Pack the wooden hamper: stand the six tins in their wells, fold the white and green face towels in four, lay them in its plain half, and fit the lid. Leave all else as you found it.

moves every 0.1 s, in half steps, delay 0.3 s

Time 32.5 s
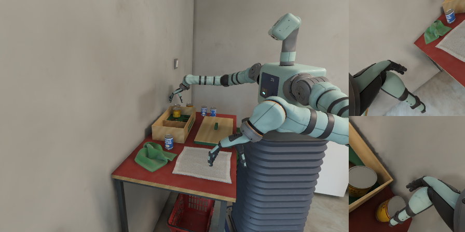C520 R503612643500600500401500511080t513493604i518585605m503585605e598566627 L540588384500600500598500481081t513510603i518411604m503410605e633557368

R508540506
R506536504
R503524501
hold
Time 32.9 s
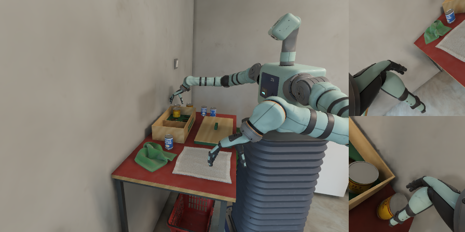C520 R505617644500600500401500511080t513493604i518585605m503585605e599569627 L540588384500600500598500481081t513510603i518411604m503410605e633557368

R502500499
Rt500504500i500499500m501498500
Rt500506500i500496500m501495500
hold
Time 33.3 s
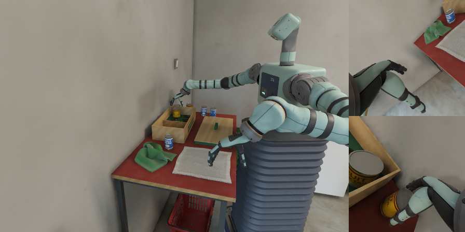C520 R505622644500600500401500511080t513493604i518585605m503585605e599571626 L540588384500600500598500481081t513510603i518411604m503410605e633557368

Rt500505500i500496500m500495500
Rt500505500i500496500m500495500
Rt500506500i500496500m500495500
Rt500505500i500496500m500495500
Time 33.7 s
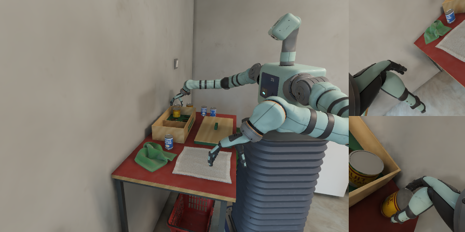C520 R505622644500600500401500511070t513498604i518581606m504581605e599571626 L540588384500600500598500481081t513510603i518411604m503410605e633557368

Rt500505500i500497500m500495500
Rt500505500i500496500m500495500
R503496501t500501500i500496500m500495500
Rm499500500
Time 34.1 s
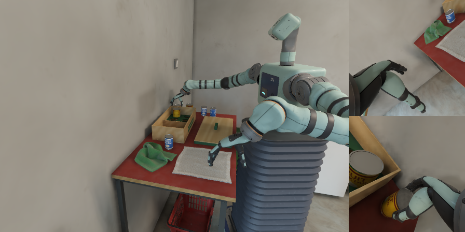C520 R505622644500600500401500511059t513504604i518576606m504575605e599571626 L540588384500600500598500481081t513510603i518411604m503410605e633557368

Ri500496500
Ri500496500
Ri500496500
Rt500507500i500498500m501498500
Rt500518499i500492499m501494499
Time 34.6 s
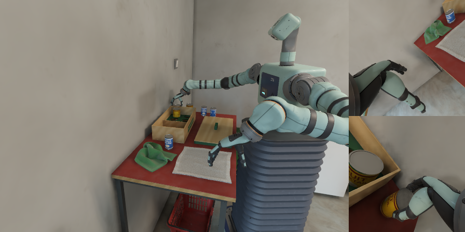C520 R505622645500600500401500511055t513504604i518571606m503573605e599571626 L540588384500600500598500481081t513510603i518411604m503410605e633557368

Rt501528496i500485498m501491498
Rt502529495i499483497m500490498
Rt502529495i499481497m500489498
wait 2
R502482499
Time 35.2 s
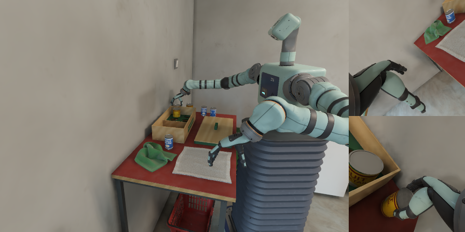C520 R505622645500600500401500511051t513507605i518570605m503571605e599571626 L540588384500600500598500481081t513510603i518411604m503410605e633557368

R502464499
R502436499
R504410499
R503396497
R501396491
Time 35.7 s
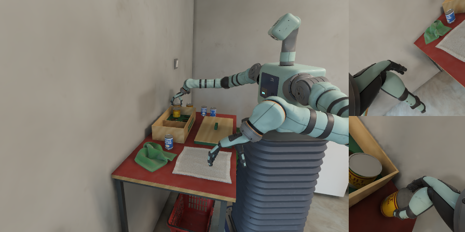C520 R505617645500600500401500511051t513507605i518570605m503571605e599568628 L540588384500600500598500481081t513510603i518411604m503410605e633557368

R498414469500490500500
R496438441500480500500
R492464416498474501500
R491486402498470501500
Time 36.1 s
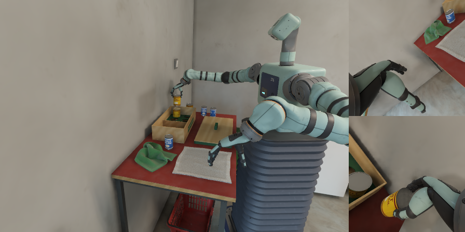C520 R505596643500600500400500510051t513507605i518570605m503571605e600559630 L540588384500600500598500481081t513510603i518411604m503410605e633557368

R492496397500466500500
R492498397500466500500
R492496404498470501500
R493496412498474501500
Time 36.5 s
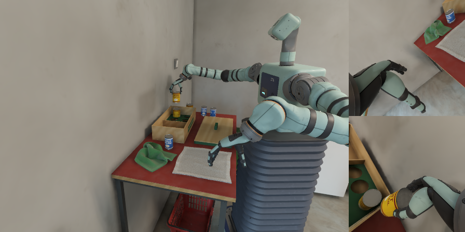C520 R503591624500600500401500489051t513507605i518570605m503571605e597559629 L540588384500600500598500481081t513510603i518411604m503410605e633557368

R494500430498484501500
R499510450500494500500
R500528475
R501550491
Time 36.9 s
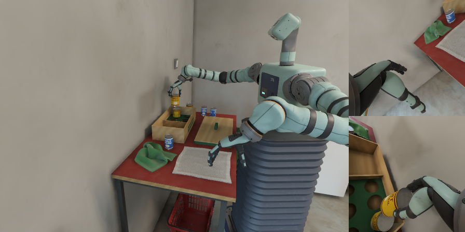C520 R500591604500600500405500468051t513507605i518570605m503571605e592562626 L540588384500600500598500481081t513510603i518411604m503410605e634557368

R502566499498500501500
R503572501
R503556501
R503536501
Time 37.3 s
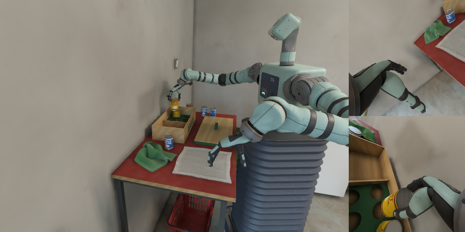C520 R500600599500600500406500467051t513507605i518570605m503571605e592568624 L540588384500600500598500481081t513510603i518411604m503410605e634557368

R504514499
hold
R503494501
hold
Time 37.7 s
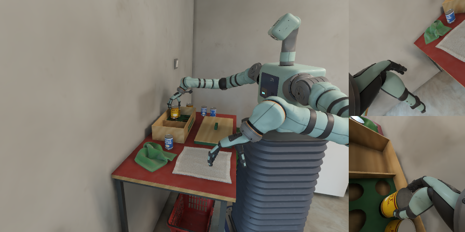C520 R500612599500600499406500467051t513507605i518570605m503571605e593572622 L540588384500600500598500481081t513510603i518411604m503410605e634557368

hold
R503496501
R501500502
R501502502
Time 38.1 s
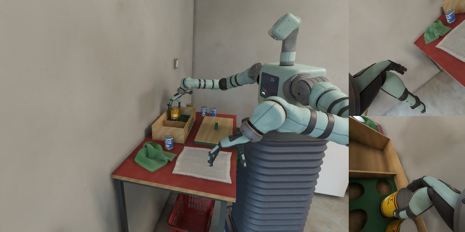C520 R500612599500600500406500467051t513507605i518570605m503571605e593572622 L540588384500600500598500481081t513510603i518411604m503410605e634557368

R501504502
R501506504
R501506502
R502506499
